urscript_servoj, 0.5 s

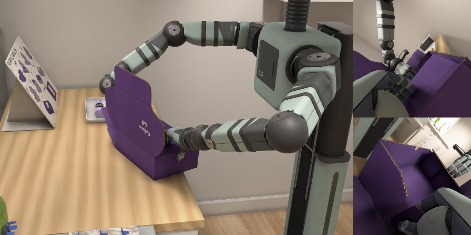R joints 95 19 28 53 2 -72 -133, 522 -181 831, -4 6 -100, -55 83 7, 0, tips 14 32 104, 18 43 106, 3 39 104, -9 37 101. L joints 77 54 72 119 4 3 -112, 421 31 886, 16 -42 -89, -32 83 -45, 56, tips 13 -5 105, 18 -73 105, 3 -74 105, -11 -74 102. Torso joints 743. Base. Camera 701 1271 1530, -21 -90 -39, -98 21 3
servoj([1.6563, 0.3328, 0.4936, 0.9293, 0.0313, -1.2629, -2.3277]) # right
rq_move(255) # right
set_thumb([0.014, 0.032, 0.104]) # right
set_index([0.018, 0.043, 0.106]) # right
set_middle([0.003, 0.039, 0.104]) # right
set_ring([-0.009, 0.037, 0.101]) # right
servoj([1.3352, 0.9396, 1.2510, 2.0721, 0.0755, 0.0478, -1.9498]) # left
rq_move(78) # left
set_thumb([0.013, -0.005, 0.105]) # left
set_index([0.018, -0.073, 0.105]) # left
set_middle([0.003, -0.074, 0.105]) # left
set_ring([-0.011, -0.074, 0.102]) # left
set_torso([0.743])
set_base([0.000, 0.000, 0.0000])

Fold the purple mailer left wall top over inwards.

servoj([1.6433, 0.3280, 0.4939, 0.9175, 0.0304, -1.2687, -2.3291]) # right
set_thumb([0.012, 0.058, 0.091]) # right
set_index([0.015, 0.023, 0.096]) # right
set_middle([0.004, 0.036, 0.103]) # right
servoj([1.5307, 0.7217, 1.2270, 2.0150, 0.4668, 0.1699, -1.6526]) # left
rq_move(76) # left
set_middle([0.003, -0.076, 0.106]) # left
set_base([0.000, 0.000, -0.0001])
